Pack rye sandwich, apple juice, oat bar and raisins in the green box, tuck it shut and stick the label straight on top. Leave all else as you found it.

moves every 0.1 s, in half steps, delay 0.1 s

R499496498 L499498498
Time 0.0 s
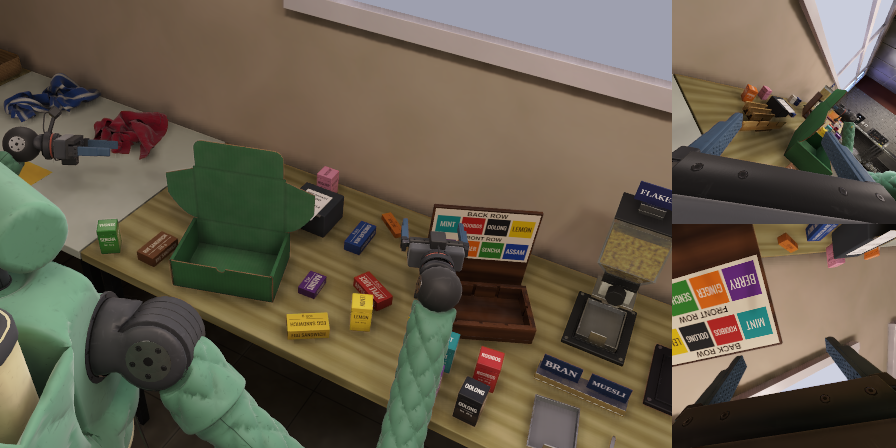C539 R566729531507507599400500507110e528817398 L372737605599507511513459410110e239802529

R497494497 L499496498
R497488497e501490502 L497488497e504494502
R496478498e501480502 L497480497e504484502
R497468500e501470502 L497470497e504474502
R499462498e501464502 L499464498e504466502
R499456498e503458503 L499456498e504460502
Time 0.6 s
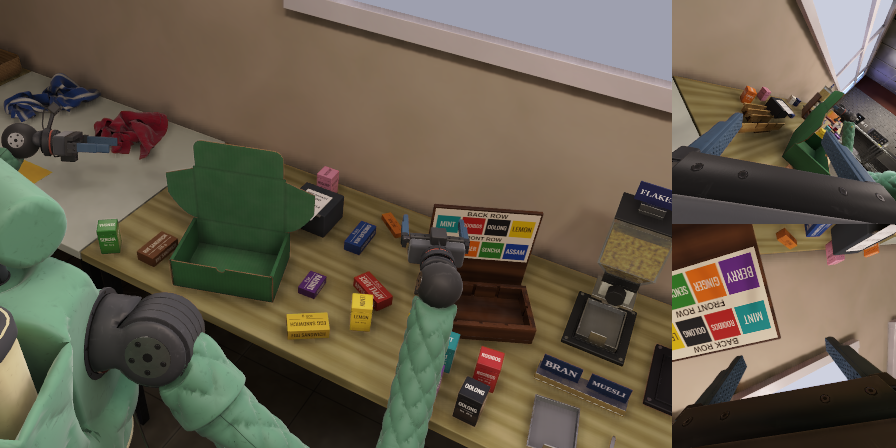C539 R566724531507507599400500507110e528811398 L372733605599507511513459410110e239796529

R497448497e505452503 L499448498e504454505
R497440497e510448505 L497440497e504452507
R497442497e507450505 L497444497e504452505
R499448498e504452505 L497450497e505456503
R499454498e501454502 L499454498e504458502
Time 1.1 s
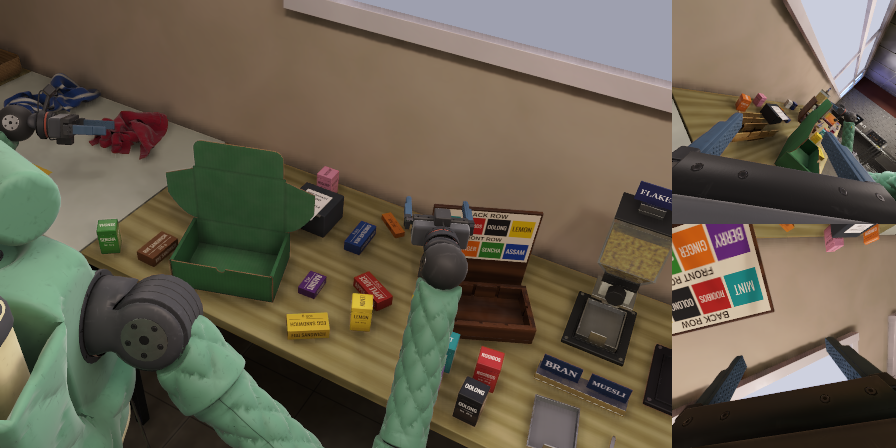C539 R566712531507507599400500507110e529799399 L372720605599507511513459410110e239784530

R499452498e503454500 L497452500e504456502
R497452497e501454502 L497452500e504456502
R497450497e503452503 L497452497e504456502
R496448498e504452502 L497450497e505456503
R497452497e503454503 L497454497e504458502
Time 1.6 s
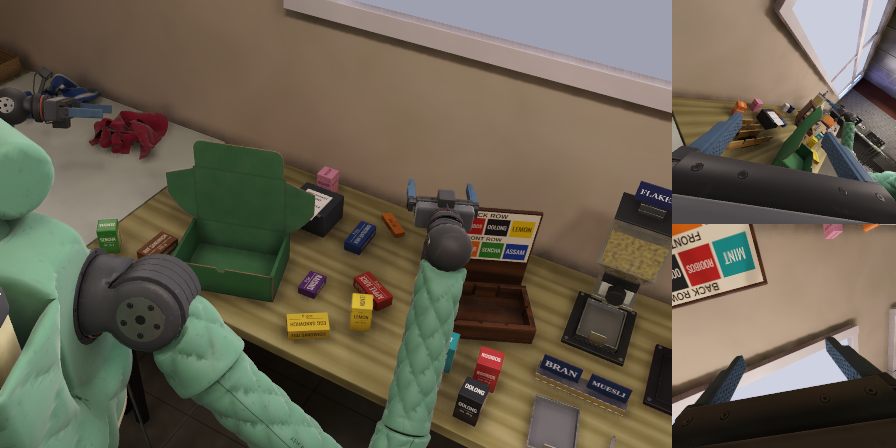C539 R566700531507507599400500507110e529787399 L372708605599507511513459410110e239772530

R497452497e503454503 L499452498e505456503
R499454498e501454502 L499454498e504458502
R499452498e504454502 L499454498e504458502
R497454497e503454503 L497456497e504458502
R497452497e503454503 L497452497e505458503
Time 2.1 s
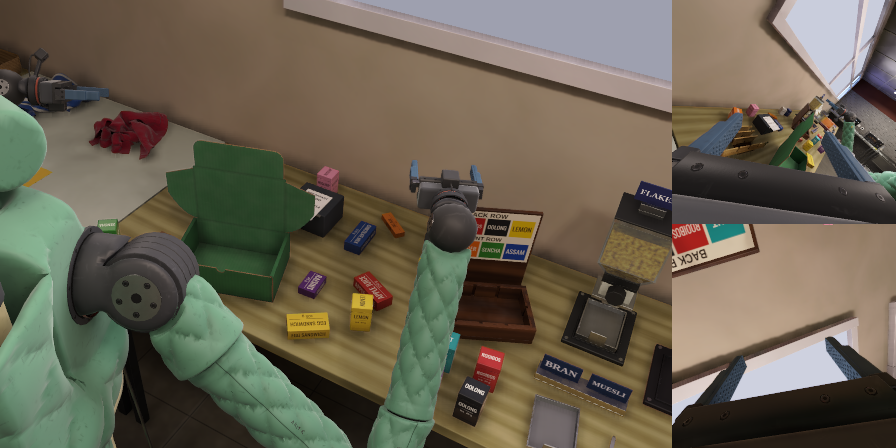C539 R566688531507507599400500507110e529776399 L372697605599507511513459410110e239761530

R496450498e503454503 L496452498e505458503
R496450498e505452503 L497450497e505456503
R497456497e501456502 L497456497e504460502
R499456498e501456502 L499456498e504460502
R499452498e503454503 L497454500e505458503
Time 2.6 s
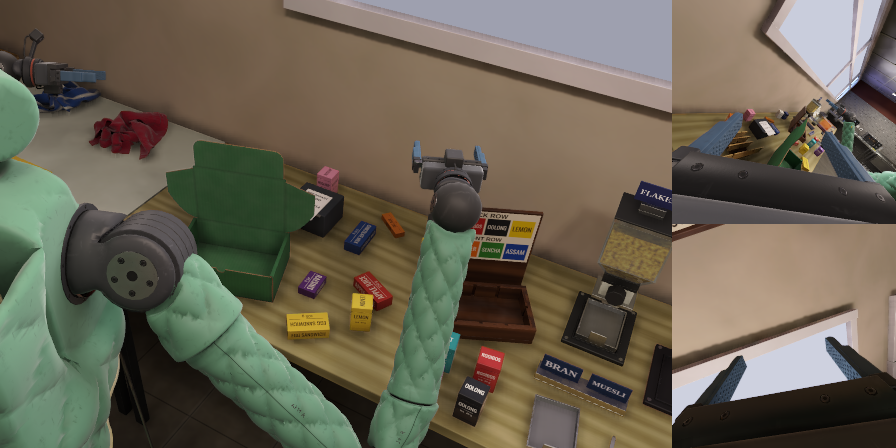C539 R566677531507507599400500507110e529765399 L372685605599507511513459410110e239749530

R497450497e505452503 L497452497e505456503
R497450497e505452503 L497452497e504456505
R497454497e503456503 L497456497e505460503
R497454497e503456503 L496454498e505458503
R497456497e501456502 L497456497e505460503
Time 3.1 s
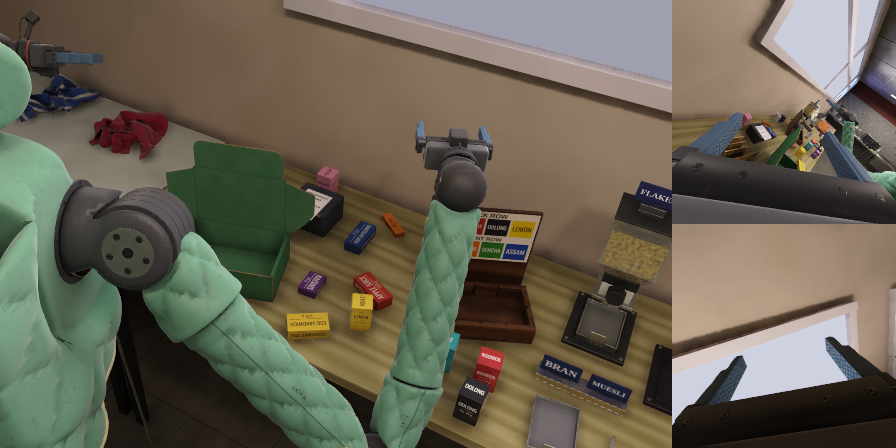C539 R566666531507507599400500507110e529753399 L372674605599507511513459410110e239738530

R497456497e501456502 L499458498e505460503
R497462497e498460501 L499464498e507464499
R496468498e496466501 L497470497e506470498
R496478498e498476501 L497480497e504480499
L497488497
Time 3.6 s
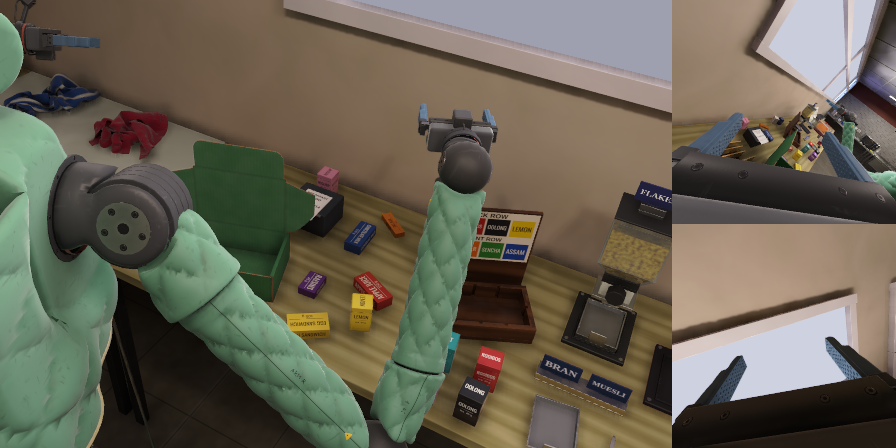C539 R566657531507507599400500507110e528745398 L372666605599507511513459410110e239729529

R499494498
hold
hold
hold
hold
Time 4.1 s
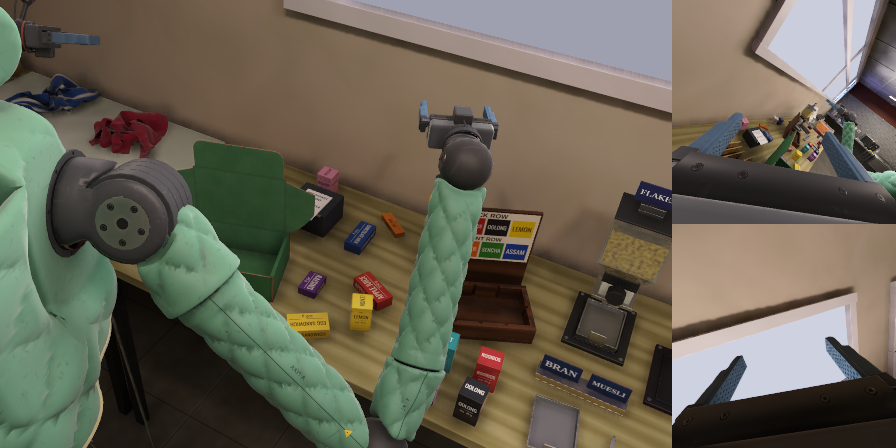C539 R566657532507507599400500507110e528745398 L373665605599507511513459410110e239729529

B494500497
B483500489
B469500480
B456500473
B446500468
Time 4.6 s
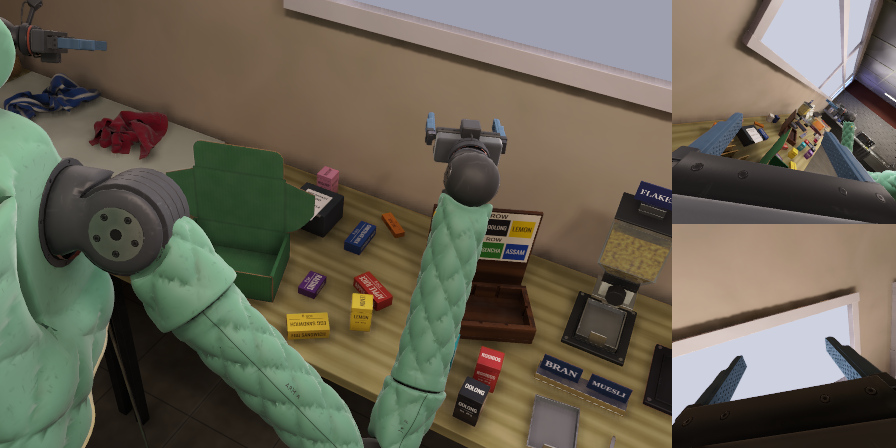C539 R570657511512507599401500512110e525745379 L380665594600507506508458409110e243729524

B438501462
B434501459
B436501460
B441500464
B449500469
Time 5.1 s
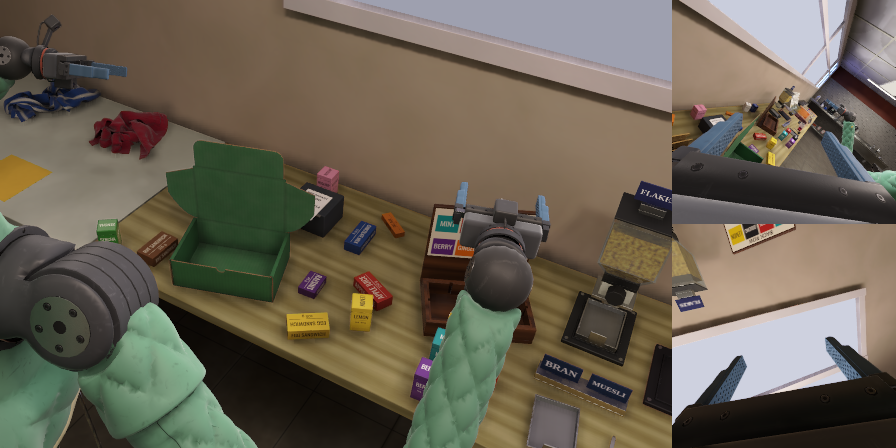C539 R576656451525507597403500525110e514744328 L399665559599507492496459409110e254729509

B461500476
B475500484
hold
hold
L498500503
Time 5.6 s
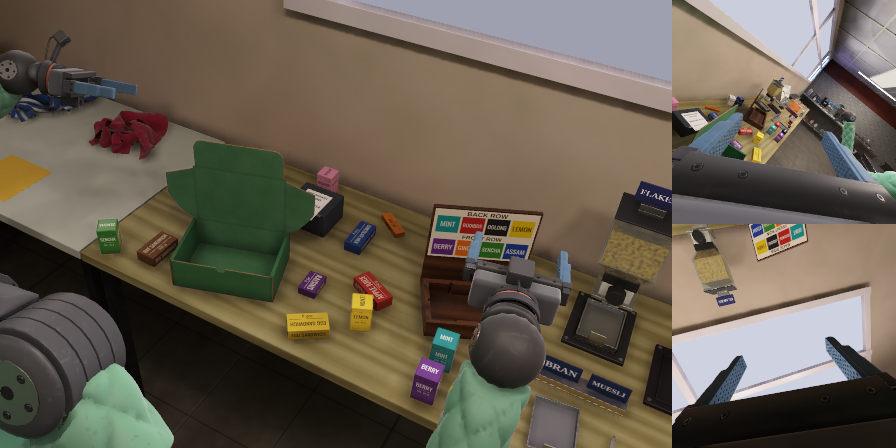C539 R576656431530507595405500530110e509744310 L405665547599507487492459409110e257729504

hold
hold
hold
hold
hold
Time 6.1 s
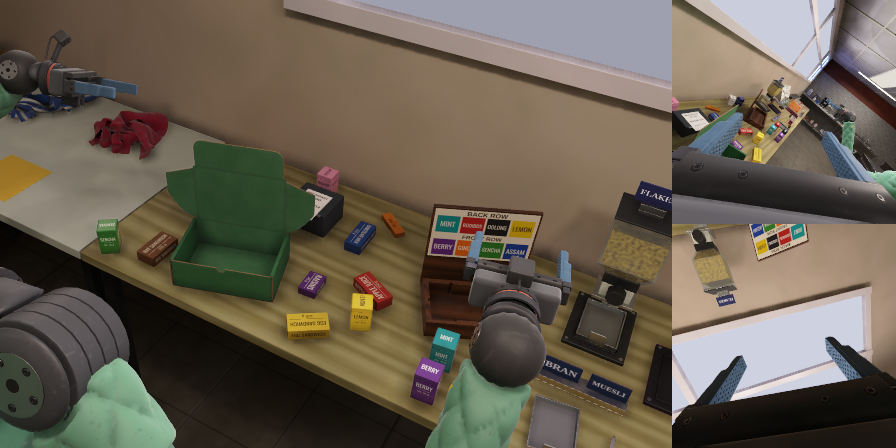C539 R576656430530507595405500530110e508745310 L404665547599507487491459409110e257729504

hold
hold
hold
E510498
E535492
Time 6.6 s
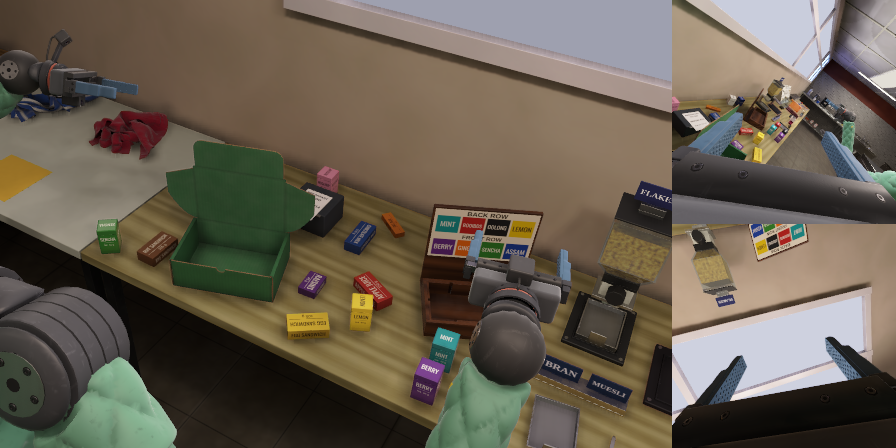C539 R576656431530507595405500530110e508745310 L404665547599507487491459409110e257729504

E567485
E593479
E601478
E588481
E557488
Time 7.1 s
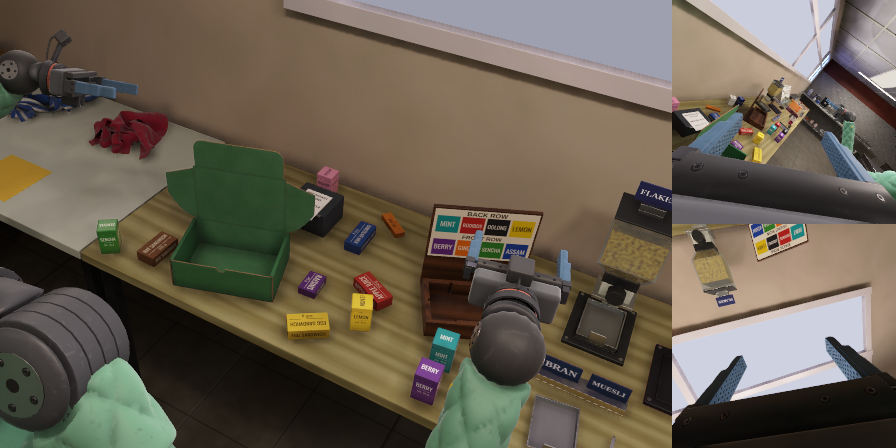C539 R576656431530507595405500530110e508744310 L404665547599507487492459409110e257729504

hold
hold
hold
hold
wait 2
R493482499508498498460 L496518502499496507460
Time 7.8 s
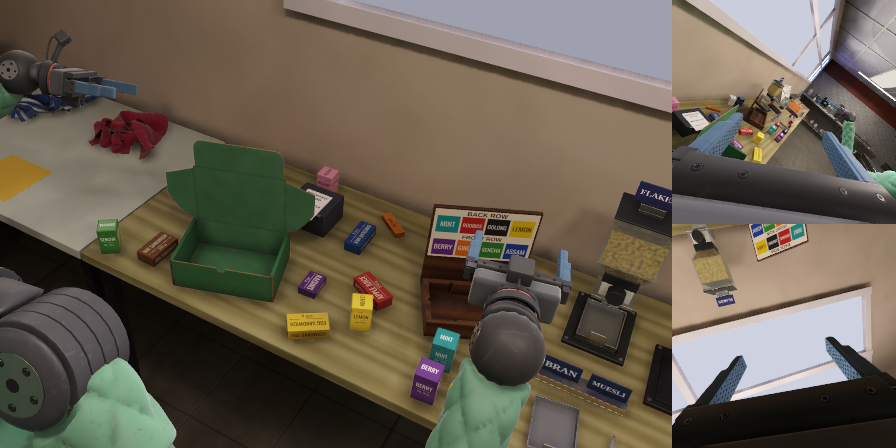C539 R576656431530507595405500530110e508744310 L404665547599507487492459409110e257729504

R490464498517496499460 L497540503498490514460
R488446497529494500460 L496564506498484521460
R486434493536494501460 L495580509497480528461
R486428489540494501477 L495592509496478530500
R486428484540494501500 L495594509497476532500
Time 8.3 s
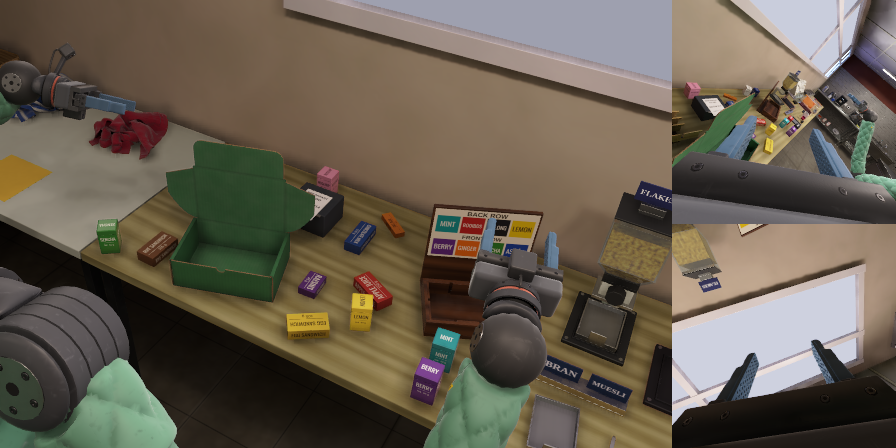C539 R574645430526487596403493525061e507751321 L404680549597524499510457410067e248723503

R486430480541492503500 L495594509497476532500
R488430475541492503500 L493592510495476533500
R489432472541494503500 L493592508495478533500
R489432467542494505500 L493592508495478533500
R492438464540494506500 L493590508497478532500
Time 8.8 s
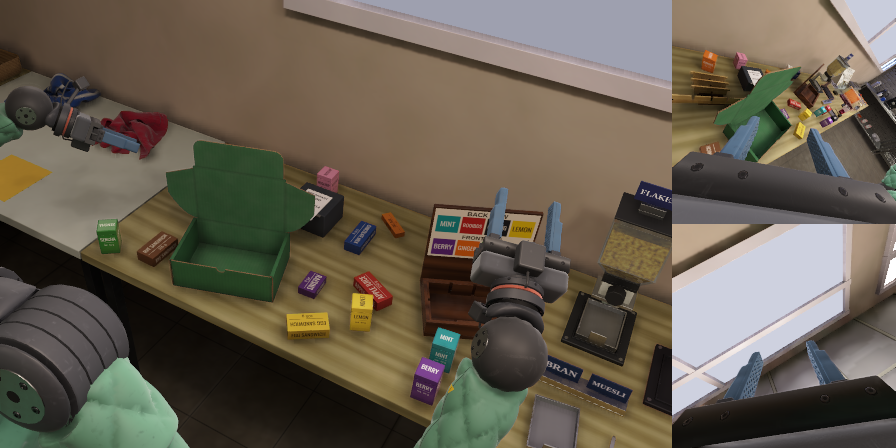C539 R572629425522455587403483515061e505759338 L404705552585550516539461417067e246721503

R495440460540494506500 L490592507497476532500
R495444456540494506500 L490594507495476533500
R495446452540494506500 L492590506494478531500
R497450446541494508500 L492590506497478532500
R499452445541494508500 L489590505497476532500
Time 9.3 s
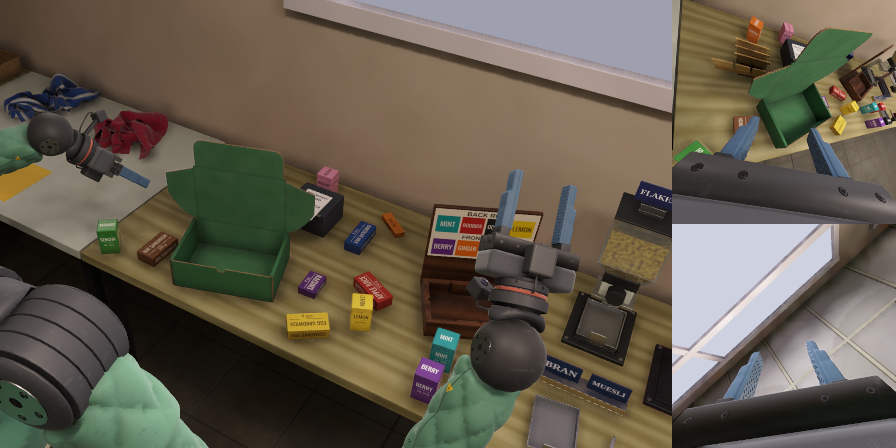C539 R571615414521429567403474502061e504764358 L402729554563572529564472429067e252726504

R500456443541492508500 L489590505495476533500
R502460442541492508500 L489590505495476533500
R503464439541492508500 L489588505497478532500
R504468437541494508500 L489586505496478530500
R504474437539494509500 L490566502497482523500
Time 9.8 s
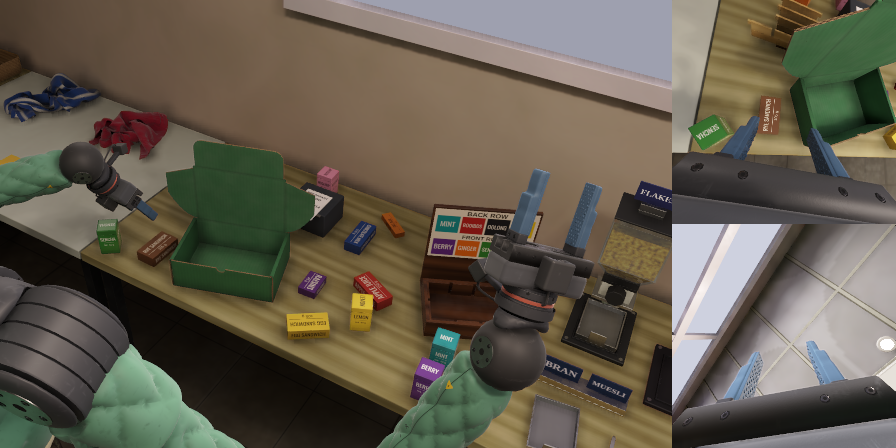C539 R573605400523411540406469486061e503765378 L400753556533587536583491445067e263731506

R506478436539492509500 L492546502498488519500
R507482433539490509500 L496522500499494512500
R508486435539490509500 L497506499500498504500
R508492437539488509500
R509494439539486509500
